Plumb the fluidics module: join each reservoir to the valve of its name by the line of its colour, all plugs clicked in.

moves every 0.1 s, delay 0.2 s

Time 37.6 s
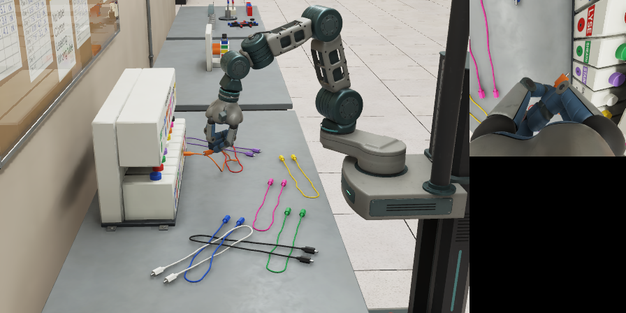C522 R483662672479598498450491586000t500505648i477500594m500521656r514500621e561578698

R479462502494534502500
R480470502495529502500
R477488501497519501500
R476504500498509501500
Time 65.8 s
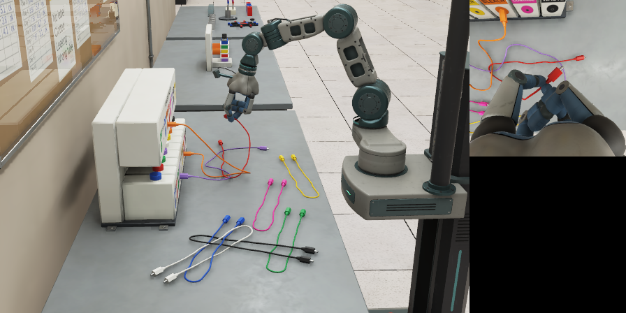C522 R499662744475597501565516574000t500482656i477500594m500496648r514500621e582581726

R489471456504480502500
R484476455505480503500
R478482454505481503500
R474487454505481503500
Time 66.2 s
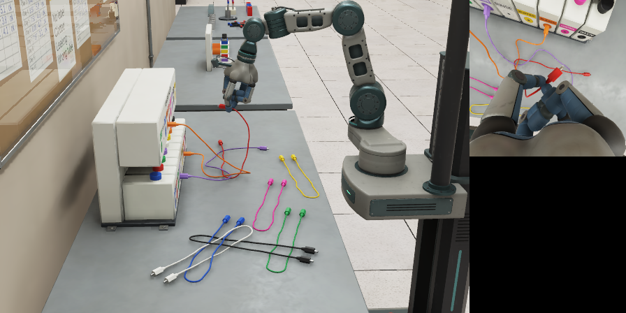C522 R494649725471596500539512591000t500482656i477500594m500496648r514500621e584578720

R470492454505481503500
R469495455505482503500
R469496457505483503500
R469498461505485503500
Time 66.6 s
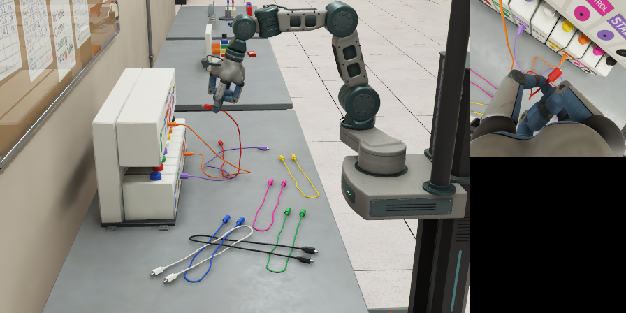C522 R481645706468595498512506599000t500482656i477500594m500496648r515500621e574579714

R470505472504489502500e470510486
R472511485502494501500e473512491
R478511495
R483508498
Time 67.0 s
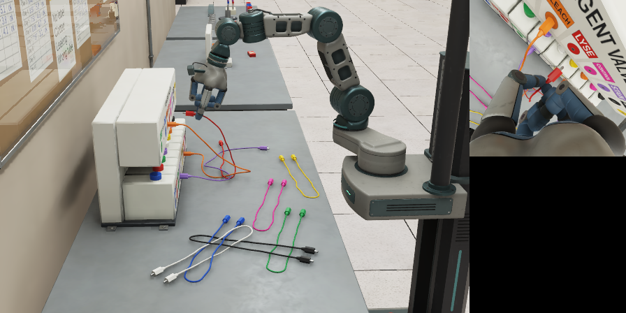C522 R468646693466594498495500600000t500482656i477500594m500496648r514500621e561583708

R490504499500500501500
R495501501
hold
hold
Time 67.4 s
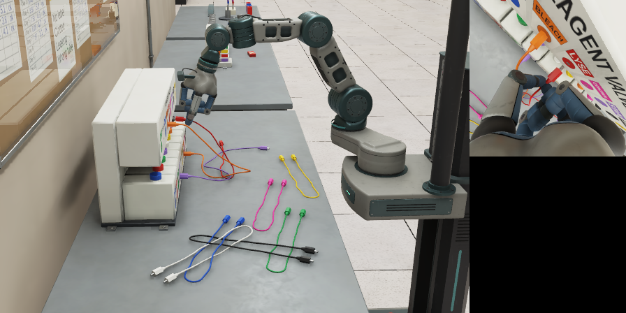C522 R463649693466594498495500600000t500482656i477500594m500496648r515500621e557585707

hold
R498498500500500498500
R495497501500500496500
R492498501500500496500
R493498501
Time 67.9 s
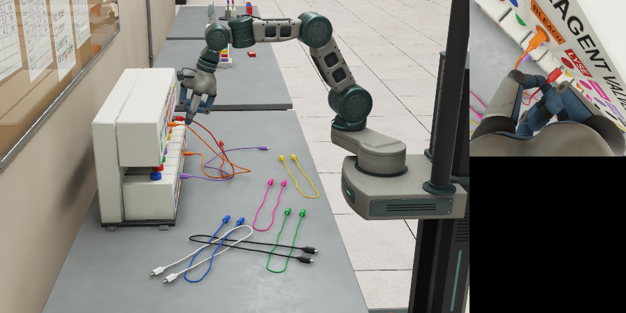C522 R463648693467594498495500600000t500482656i477500594m500496648r515500621e554585707

R494498500
R493497500
R491497499
R489498499m500500498
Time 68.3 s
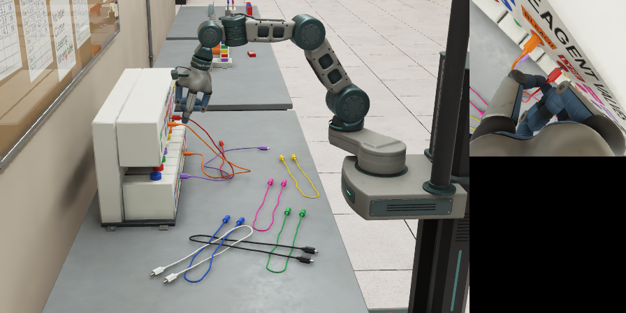C522 R460647694470595498495500600000t500482656i477500594m500496648r515500621e550587706

R487499498500501502500
R486500498m500500498
R487500498m500497498
R488501498500500501500m500495498
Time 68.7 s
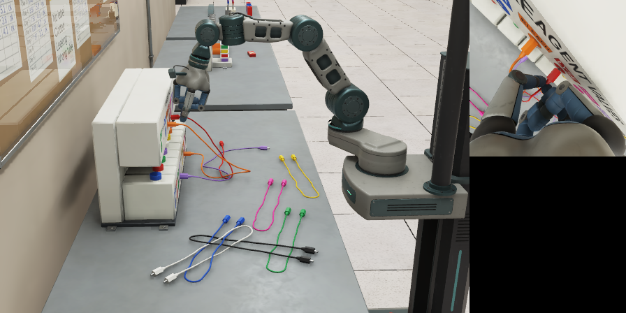C522 R459646693470595498495500600000t500484655i477500594m500498647r514500621e549587705

R493500499m500494499
R496500500500500502500
R499500501
R501500501
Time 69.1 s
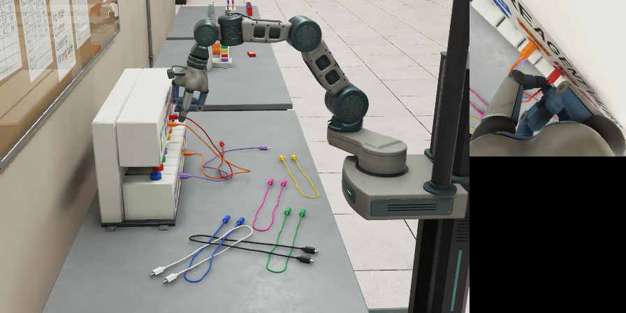C522 R458647693470595498494500600000t500483655i477500594m500498647r515500621e549587705

R501500501m500498499
Rm500497498
hold
Rm500495497
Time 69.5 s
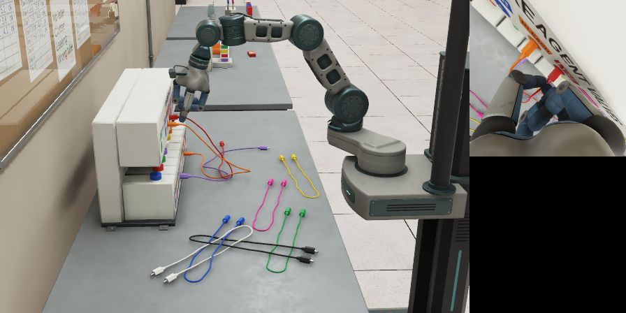C522 R459647693469595498494500600000t500483655i477500594m500497647r515500621e550586705

Rt500493500m500494496
Rt500491498m500493496
Rm500493496
Rt500492499m500498499
Rt500496502m500501500
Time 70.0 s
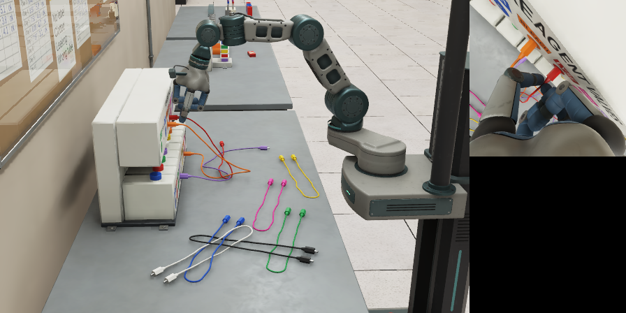C522 R459647694469595498495500600000t500475654i477500594m500495646r515500621e550586706

Rt500498503m500501500
Rt500501503m500501500
hold
hold
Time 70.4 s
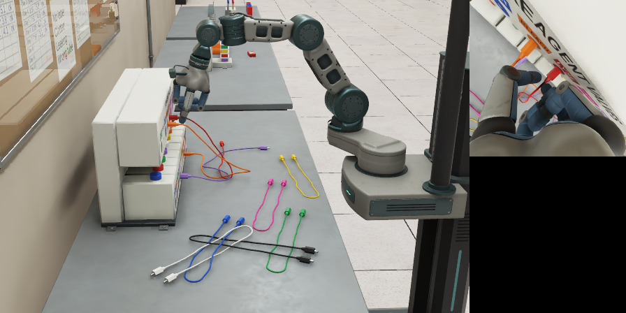C522 R459647693469595498495500600006t500471656i477500594m500496647r515500621e550586706

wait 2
R503496500r509500484
R507490500
R515485501
R521484502500501500500i499500504r508500483
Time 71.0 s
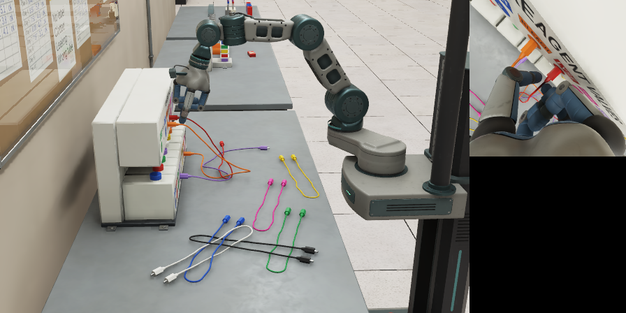C522 R460645693469595498495500600005t500472657i477500594m500496647r515500621e552586706

R529488509499505500500
R533496517497509501500
R526509529495516502500
R516521539494521502500
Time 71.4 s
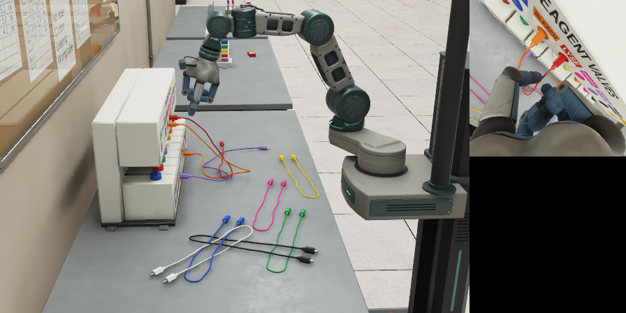C522 R470640696468595499500501600005t500472657i477500594m500496647r515500621e564581709

R510527542493523503500
R510527543492523504500
R511526543492523504500
R510526543492523504500e513504515
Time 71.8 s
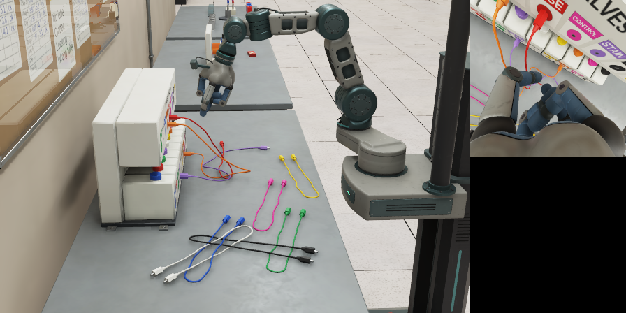C522 R477649712464593501530511595005t500472657i477500594m500496647r515500621e573580716

R510526543492523504500e511505515
R512526543491523504500e509504515
R511527542491523504500e507504514
R510527542491522505500
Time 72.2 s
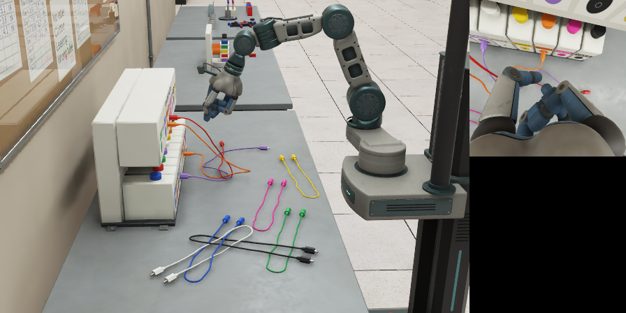C522 R482660731459591503559524577005t500472657i477500594m500496647r515500621e578582722

R510526543491522505500
R511526543490522505500
R510526542490522505500
R510526541490521505500
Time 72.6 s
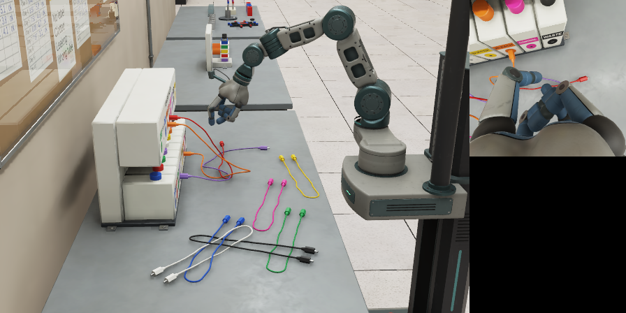C522 R486672750454589505579538549005t500472657i477500594m500496647r515500621e579584729

R508526533492517504500
R506525524494512503500
R503520512497506502500
R502515504
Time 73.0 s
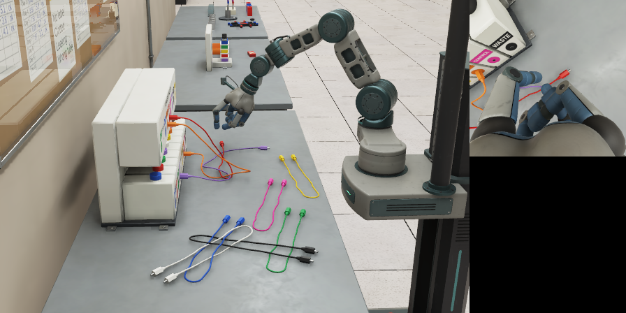C522 R490683765450586506585548519005t500472657i477500594m500496647r515500621e577588737

R500508500
R500504499
hold
hold
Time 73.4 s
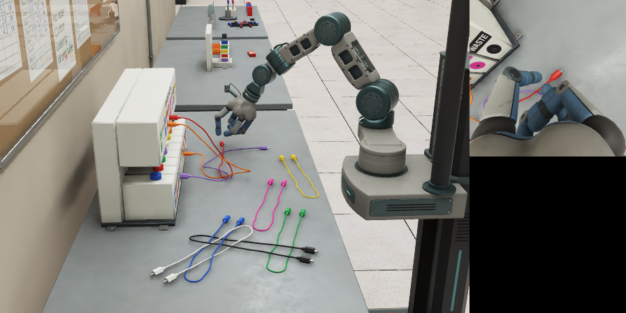C522 R490689767449586507585550516005t500472657i477500594m500496647r515500621e576590738

hold
R500505500i500500503r503500495
R500511499
R500516499e496509503
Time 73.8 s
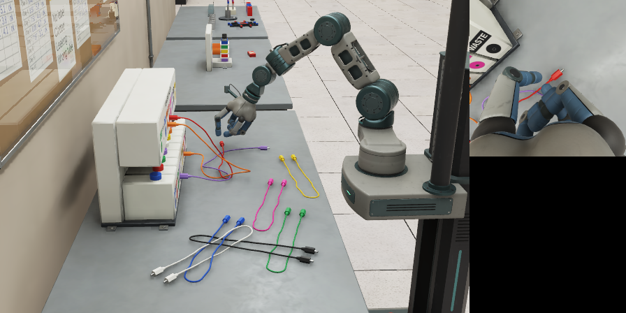C522 R490690767449586507585550516005t500472657i477500594m500496647r515500621e575590738

R500519499r503500495
R500518500
R500515500
R500510499
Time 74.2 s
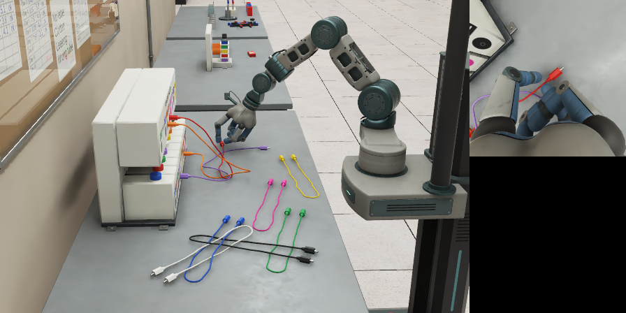C522 R490697767449586507585550516005t500472657i477500594m500496647r515500622e573594740

R500505500
R500503500
hold
hold
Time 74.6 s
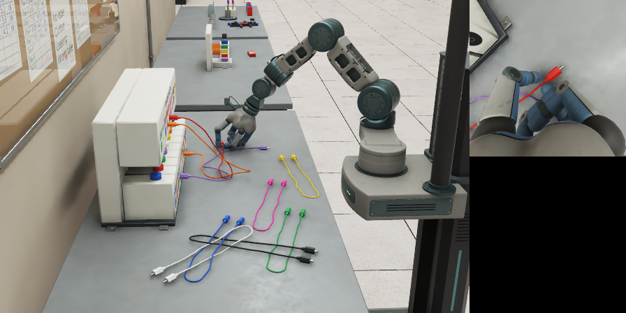C522 R490700767449586507585550516005t500472657i477500594m500496646r514500622e571595741

Rt500504501m500501501
hold
Rt500510496m500501502
Rt500511496
Rt500510496m500502502
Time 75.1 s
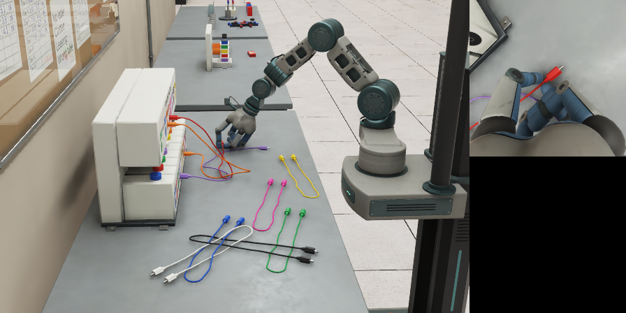C522 R490700767449586507585550516000t500477657i477500594m500496647r514500622e571595741

Rt500510495m500502501
Rt500510495
Rm500501500
hold
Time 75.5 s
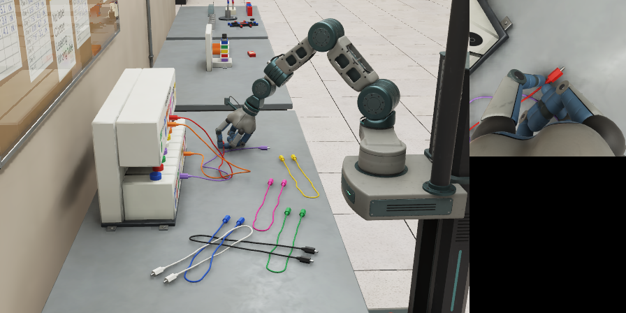C522 R490700767449586507585550516000t500481655i477500594m500497647r514500622e571595740

Rm500499500
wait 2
R501497500500499499500
R501491499500499498500
R499485498501497494500
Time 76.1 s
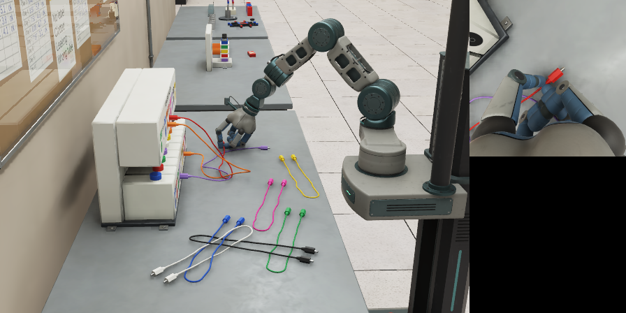C522 R490700767449586506585549516000t500482655i477500594m500497647r514500622e572595740

R498483497502494490500t500508496m500498500
R497483495503491487500t500509496m500497500
R497484495503491486500t500509495
R498485495502491486500m500497499
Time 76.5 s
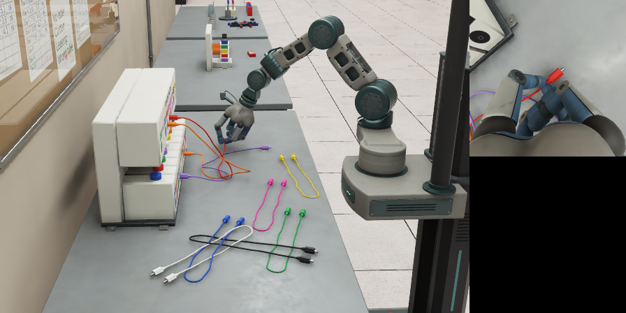C522 R490693765460592505589538525000t500482655i477500594m500497647r514500622e570592738

R498486495501491486500m500497498
R498489496501493489500
R498492497500495492500
hold
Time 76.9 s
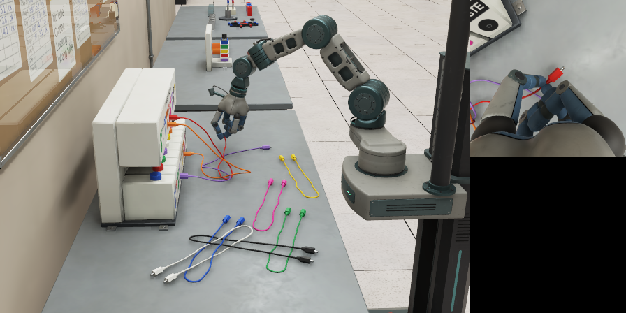C522 R490687763478597503591520537000t500483655i477500594m500497647r514500622e564592736

R500499500500499498500
hold
hold
R507500500500499501500i499500504m500499499r507500489
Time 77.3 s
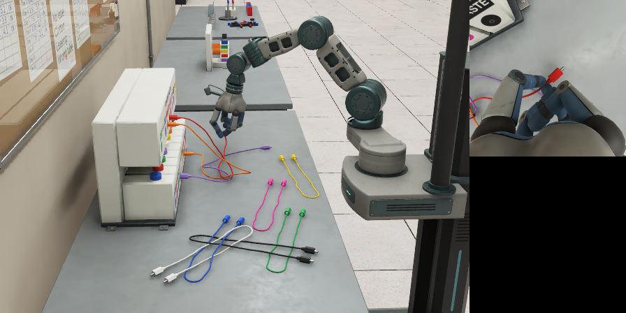C522 R490686763482598502591516539000t500483655i477500594m500497647r514500622e562592736

R515500500501498501500t500509495
R529499501501495501500m500498498
R540499501501493501500t500509495m500496498
R549500499501491501500m500495498e542488498
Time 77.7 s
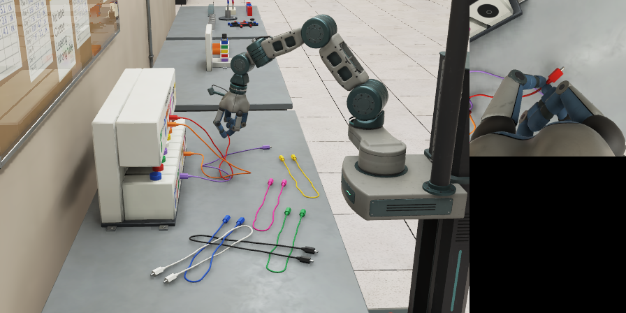C522 R496686763481598503589516543000t500483655i477500594m500497647r515500622e568590736

R553500495501490501500t500510495m500494498
R551499485502489501500
R544498473502487501500
R532497460502487501500
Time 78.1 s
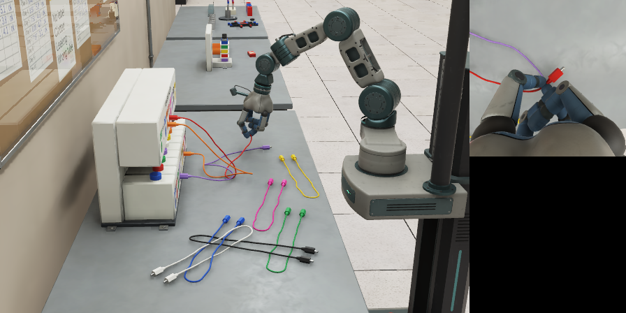C522 R518686760478598502581517555000t500483655i477500594m500497647r515500622e587584733

R521497452501488501500
R511497447501490500500
R504497446502490500500
R501497445502490500500
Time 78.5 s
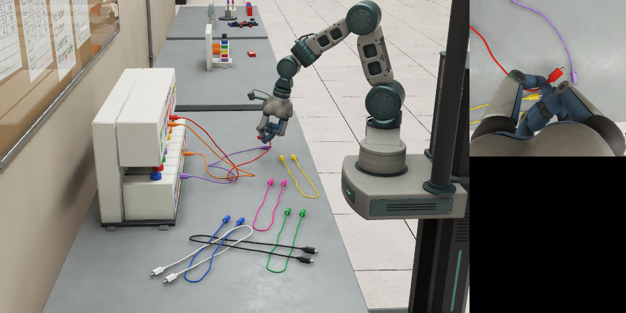C522 R528685741476597501570517569000t500483655i477500594m500496647r515500622e599578723

R501497445501491501500
R501497445501491501500
R502497445501490501500
R502497445502490501500e499501492
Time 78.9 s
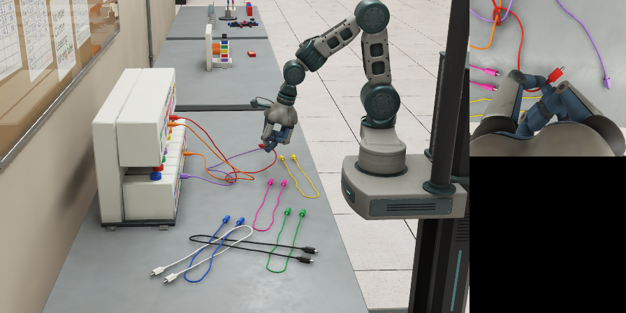C522 R529683717474597501559515579000t500483655i477500594m500496647r515500622e602576718

R501497446502491501500
R502497446502491501500
R501497445501490501500
R501497445501490501500
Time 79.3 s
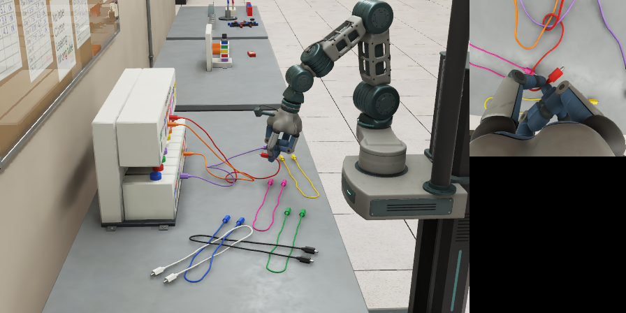C522 R529682693473596500547513587000t500483655i477500594m500496647r515500622e600576715

R501497445502491501500
R499497445502490501500
R496497446502489502500
R487498450503489502500
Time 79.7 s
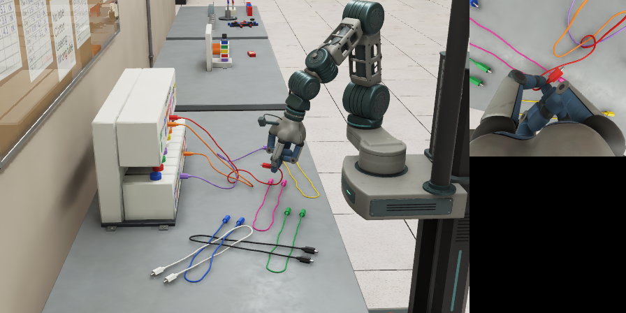C522 R529681669471596499533511594000t500483655i477500594m500496647r515500622e591577709

R475498455503488502500
R461498466503488502500
R452499479503488502500
R448500490502489502500
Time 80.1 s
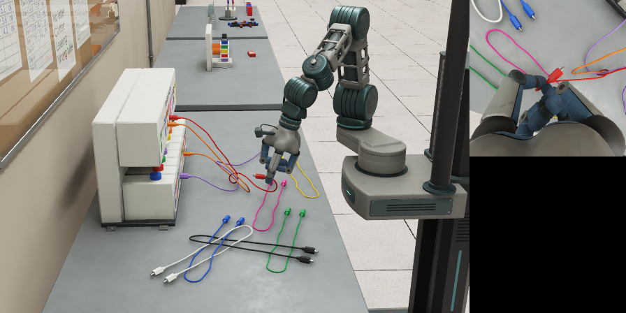C522 R519680650469595499517507598000t500483655i477500594m500496647r515500622e579580697

R445499496502490502500
R444499499502491503500
R445501500502491503500
R452505501502492502500
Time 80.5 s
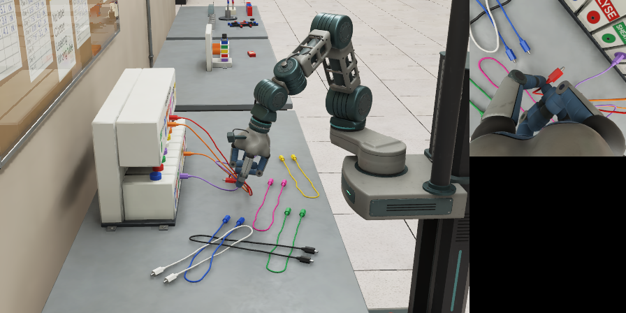C522 R496680647467594498501503600000t500483655i477500594m500496647r515500622e564584690

R459510501502494502500
R468517501
R476522501
R483518501
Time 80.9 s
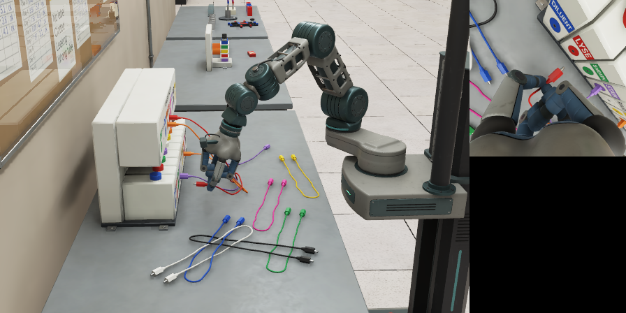C522 R478684647466594497492500600000t500483655i477500594m500496647r515500622e552590685

R488511501
R493505500
R496501500
hold
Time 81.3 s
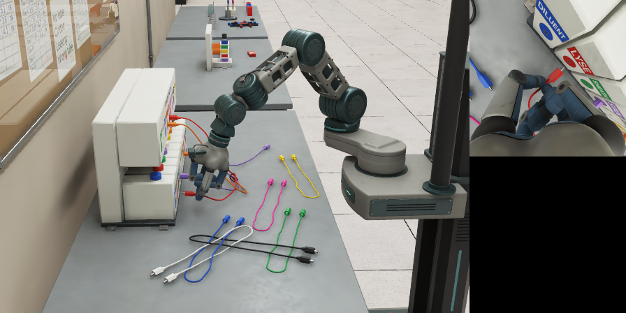C522 R472690647466594497493500600000t500483655i477500594m500496647r515500622e547593683

hold
hold
R497499501500499498500
R494497500500499496500
R492498500501499496500
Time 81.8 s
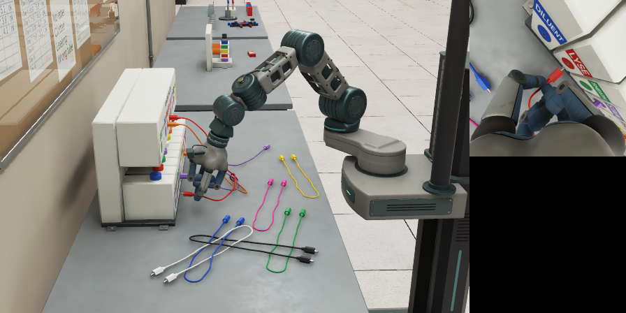C522 R471690647466594497492500600000t500483655i477500594m500496647r515500622e546593683

R493499499
R494498500500500499500
R493497500
R491497500499500501500
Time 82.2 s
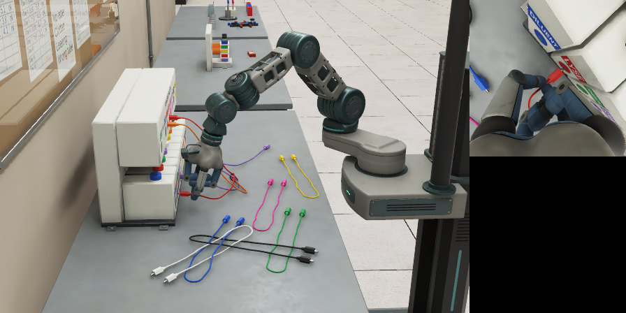C522 R469689647470595498491500600000t500483655i477500594m500496647r515500622e543595682

R488497500m500500499
R487498501500501502500m500499498
R486498501m500499497
R486498501
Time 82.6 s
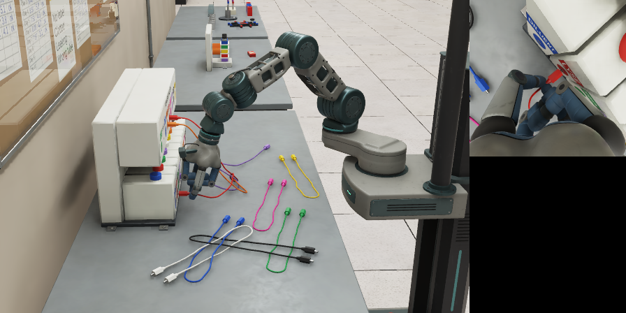C522 R467688646471596497490500599000t500483655i477500594m500497647r515500622e542595681

R490499501m500496498
R493498501499502502500m500493498
R496498501
R499499501499502501500
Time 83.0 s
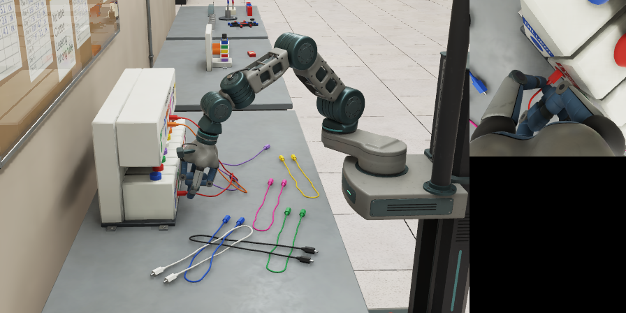C522 R466688646470595497490500599000t500484654i477500594m500498646r515500622e541595681

R501500501
Rm500498499
Rm500498498
R500500500m500497498
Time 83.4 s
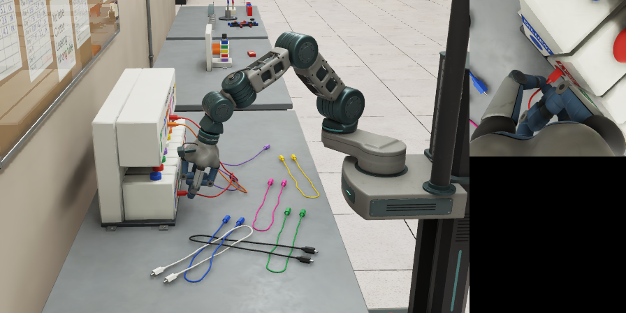C522 R467688647470595497491500600000t500484655i477500594m500497647r515500622e542595682

Rm500496497
Rt500493500m500494496
Rt500491498m500493496
Rt500492497m500492495
Rt500494499m500496498
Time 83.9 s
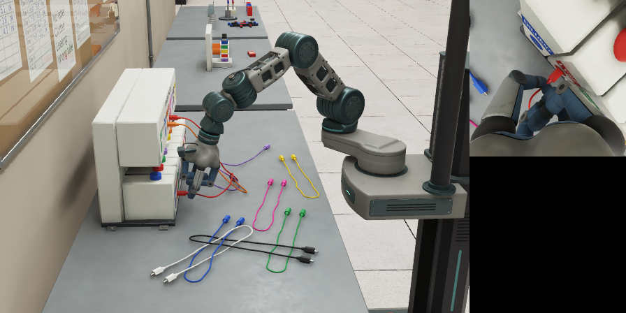C522 R467688647469595497492500600000t500480655i477500594m500496647r515500622e542595682

R500499499t500498502m500500499
Rt500501502m500501500
Rt500502502
Rt500500502
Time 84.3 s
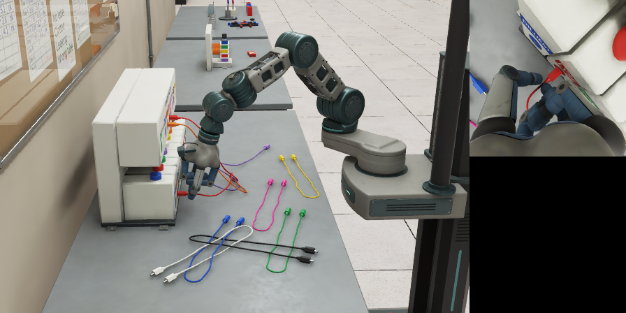C522 R467688647469595497492500600003t500474655i477500594m500496647r515500622e542595682

Rt500498502
R500500501t500497502
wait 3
Rr509500484
Re497495497
Re496489495
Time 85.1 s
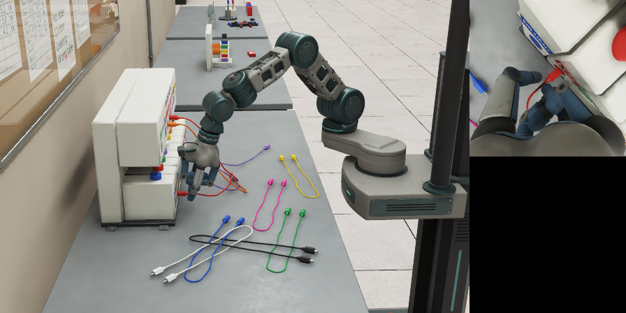C522 R467688647469595497492500600006t500472657i477500594m500497647r515500622e542594682

Rr509500484e496488494
Re497490494
Re497489492
Re497490491
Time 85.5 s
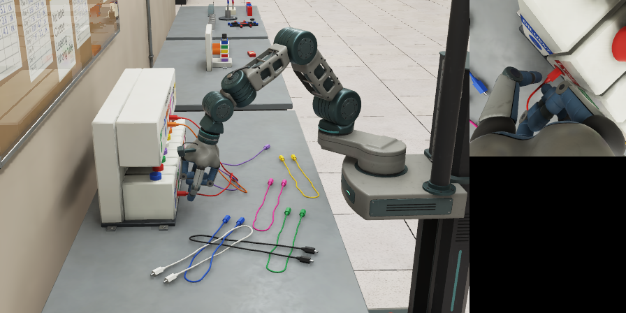C522 R467688647469595497492501600006t500472657i477500594m500496647r515500621e541590680

Re498490490
Re499491490
Re499493489
Re500494489
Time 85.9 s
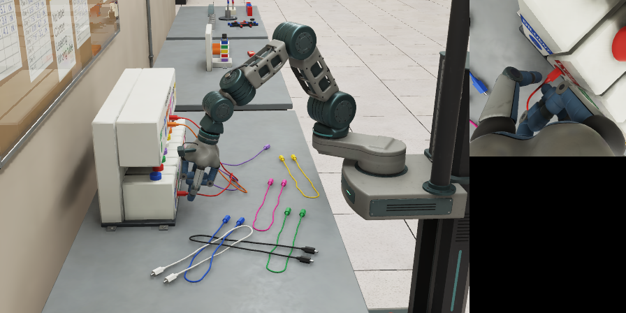C522 R467688647469595497492501600006t500472657i477500594m500496647r515500621e540586676

Re501494488
Re501495488
Re501496487
Re502496487
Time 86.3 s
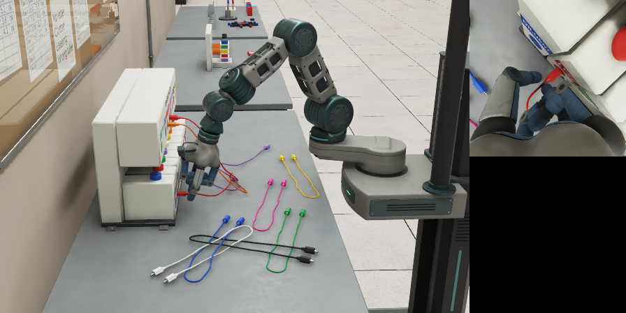C522 R467688647469595497492501600006t500472657i477500594m500496647r515500621e540583671

Re502497486
Re503498486
Re503499486
Re503499486
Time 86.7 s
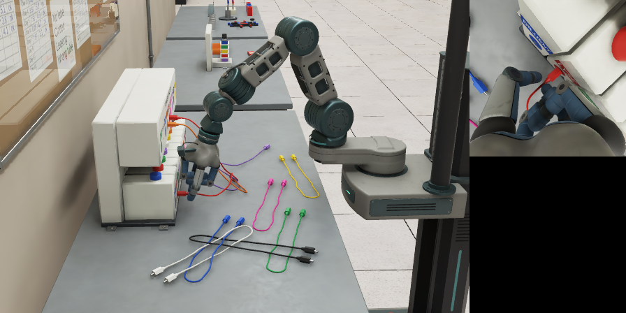C522 R467688647469595497492501600006t500472657i477500594m500496647r515500621e541582666

Re503500486
Re503500486
Re503501486
Re504502486
